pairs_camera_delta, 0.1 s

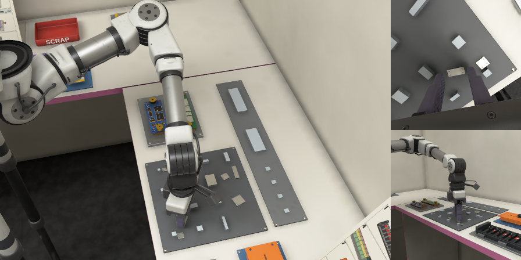R -30 216 1161, 0 68 73, -28 70 -66, 36. Base. Camera 1018, 0 -69 -73

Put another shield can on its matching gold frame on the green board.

position x=+1 y=+7 z=+6
